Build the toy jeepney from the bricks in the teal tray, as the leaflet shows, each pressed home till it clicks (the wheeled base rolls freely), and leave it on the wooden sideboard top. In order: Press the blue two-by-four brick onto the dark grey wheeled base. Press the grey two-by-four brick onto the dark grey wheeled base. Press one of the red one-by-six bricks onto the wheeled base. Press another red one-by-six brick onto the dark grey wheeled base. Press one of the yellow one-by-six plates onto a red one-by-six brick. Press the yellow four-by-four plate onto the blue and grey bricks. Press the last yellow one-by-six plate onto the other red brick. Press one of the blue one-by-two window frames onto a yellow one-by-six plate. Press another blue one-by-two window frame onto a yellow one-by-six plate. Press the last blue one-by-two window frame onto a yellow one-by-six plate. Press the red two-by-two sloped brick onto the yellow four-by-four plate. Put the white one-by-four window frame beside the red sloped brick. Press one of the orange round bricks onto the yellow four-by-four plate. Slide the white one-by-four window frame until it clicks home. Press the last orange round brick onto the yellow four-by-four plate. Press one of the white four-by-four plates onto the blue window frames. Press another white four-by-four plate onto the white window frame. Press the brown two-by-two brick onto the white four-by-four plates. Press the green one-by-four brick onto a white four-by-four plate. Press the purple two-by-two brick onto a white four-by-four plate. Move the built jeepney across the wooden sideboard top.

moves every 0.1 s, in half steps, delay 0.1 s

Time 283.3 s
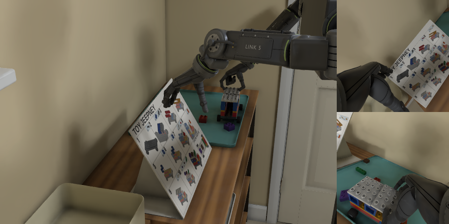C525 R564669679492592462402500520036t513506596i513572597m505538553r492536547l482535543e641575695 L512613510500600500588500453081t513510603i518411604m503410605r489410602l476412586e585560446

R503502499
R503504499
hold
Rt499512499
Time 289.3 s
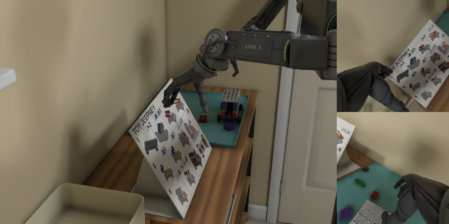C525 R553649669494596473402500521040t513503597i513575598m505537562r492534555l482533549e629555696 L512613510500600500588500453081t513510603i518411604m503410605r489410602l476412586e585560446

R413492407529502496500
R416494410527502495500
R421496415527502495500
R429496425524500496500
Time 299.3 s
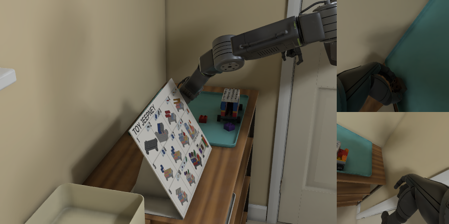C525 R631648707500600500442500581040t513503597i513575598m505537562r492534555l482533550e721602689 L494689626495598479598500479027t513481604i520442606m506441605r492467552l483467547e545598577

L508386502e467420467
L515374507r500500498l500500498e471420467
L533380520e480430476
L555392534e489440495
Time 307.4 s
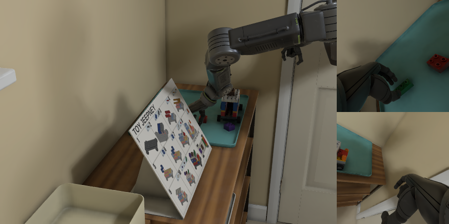C525 R631648707500600500442500581040t513503597i513575598m505537562r492534555l482533550e721602689 L523687634500600500596500472018t513475604i520445605m505445605r492466555l482467549e541591571

L503526497
L503516499
L503508499
hold
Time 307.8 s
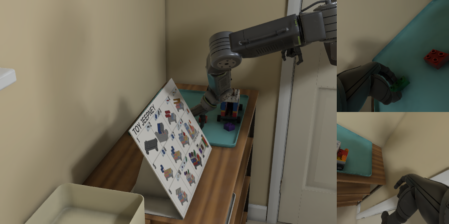C525 R631648707500600500442500581040t513503597i513575598m505537562r492534555l482533550e721602689 L524691634500600500596500473025t513479604i520442605m505442605r492466556l482467550e543595572

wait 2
Lt500494500i500503500m500504500
hold
Li500503500m500504500
Lt500496500i500504500m500504500
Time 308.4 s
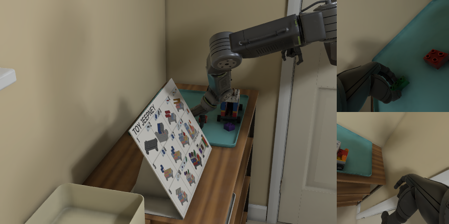C525 R631648707500600500442500581040t513503597i513575598m505537562r492534555l482533550e721602689 L524691634500600500596500472019t513476605i520444605m505445605r492466556l482467550e543595572

Lt500496500m500504500
Lt499496500i500504500m500505500
Lt500499499i500499500m500501500
Lt500494498i500501500m500502499r500500499l501500499
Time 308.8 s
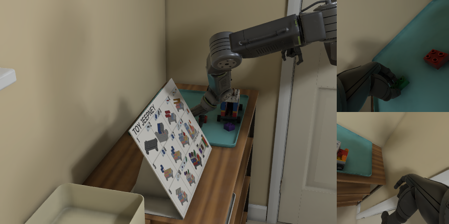C525 R631648707500600500442500581040t513503597i513575598m505537562r492534555l482533550e721602689 L524691634500600500596500473013t513473605i520448605m505448606r492466556l482467550e543595572

Lt501489497i499503499m500504498r500500497l501500498
Lt501489497i499505499
L501488498m500506497l501500498
L501470498i500506498r500500498l501500498e492478494
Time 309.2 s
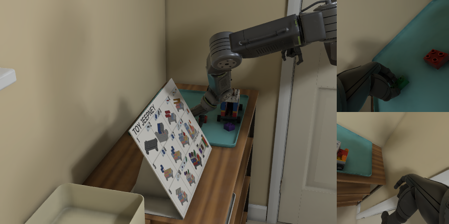C525 R631648707500600500442500581040t513503597i513575598m505537562r492534555l482533550e721602689 L524691634500600500596500472012t513472604i519447605m505448605r492466553l482467548e543595572

L499442497501504498500r500500498e483460483
L501412498501506498500t500490497r500500498l500500498e477436474
L504390502500512500500e476426467
L511378510500518500500i499504499m499505498r500500498l500500498e479422468
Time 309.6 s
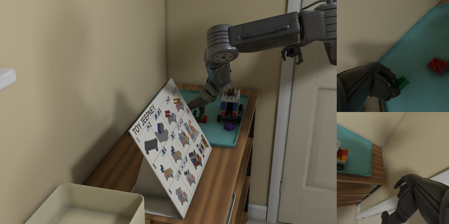C525 R631648707500600500442500581040t513503597i513575598m505537562r492534555l482533550e721602689 L524680634500600501595500470011t513472604i520448605m506448605r492466551l483467546e540589569

L521386521500526500500e486430478
L532402537500534500500e492440490
L538426546500540500500r500499498l500499499e497454503
L543448551498544499500e502468521
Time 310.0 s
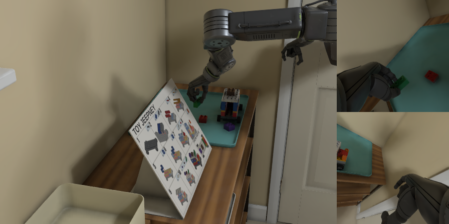C525 R631648707500600500442500581040t513503597i513575598m505537562r492534555l482533550e721602689 L528661638500600501589500455011t513472604i520448605m505448605r492466549l482467545e537576565

L544466553500546500500e503478526
L546480552500546500500e505488531
L546488552501544498500e506492534
L546494552501544498500e508494539
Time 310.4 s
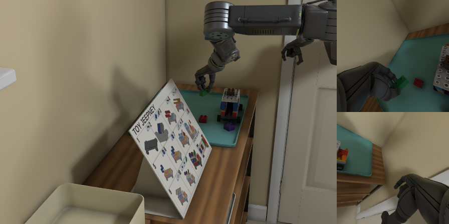C525 R631648707500600500442500581040t513503597i513575598m505537562r492534555l482533550e721602689 L535655648500600500573500432011t513472604i520448605m505448605r492465548l482466544e537571568

L544496551501544498500
L544498553502544501500
L544498553502544501500
L544498551502544501500e513504539
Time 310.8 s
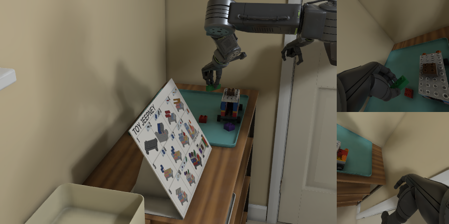C525 R631648707500600500442500581040t513503597i513575598m505537562r492534555l482533550e721602689 L543655658500600500552500415011t513472604i520448605m505448605r492465548l482466544e539570575

L544498551503544499500e513506535
L544498551503544499500
L544498551500544500500e519498549
L544502551500546500500e521506545
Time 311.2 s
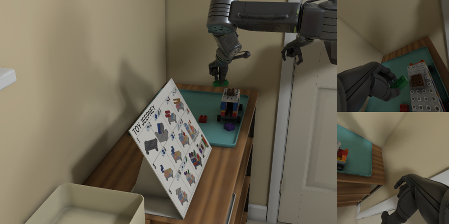C525 R631648707500600500442500581040t513503597i513575598m505537562r492534555l482533550e721602689 L551655668500600500527500404011t513472604i520448605m505448605r492465548l482466544e541570582

L544504551500546500500e522516543
L544506551503544499500e525518547
L544514549502542501500e526530543
L538518546502538501500e526544539
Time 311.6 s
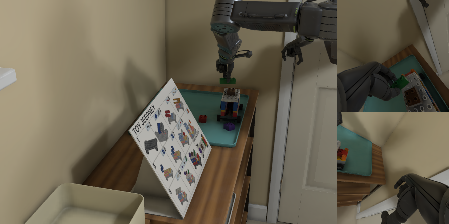C525 R631648707500600500442500581040t513503597i513575598m505537562r492534555l482533550e721602689 L559656677500600500499500400011t513472604i520448605m505448605r492465548l482466544e546572590

L532526535502532501500e524550533
L521532521503520499500
L510530507503512499500
L504518500
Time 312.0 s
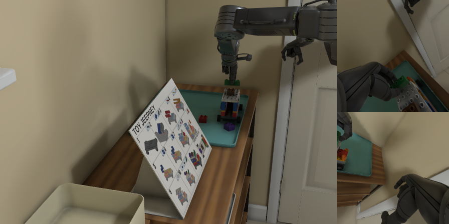C525 R631648707500600500442500581040t513503597i513575598m505537562r492534555l482533550e721602689 L565661684501600500481500402011t513472604i520448605m505448605r492465548l482466544e550579596

hold
hold
hold
L499502497500502500500
L499504497501506498500
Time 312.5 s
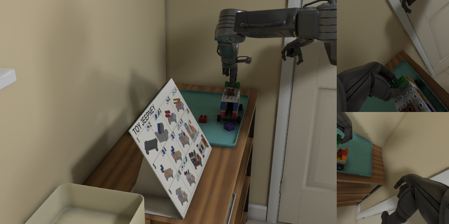C525 R631648707500600500442500581040t513503597i513575598m505537562r492534555l482533550e721602689 L565663684501600501480501402011t513472604i520448605m505448605r492465548l482466544e551582597

L498504495501508498500
L498504495501508498500
L500504496
L502506496
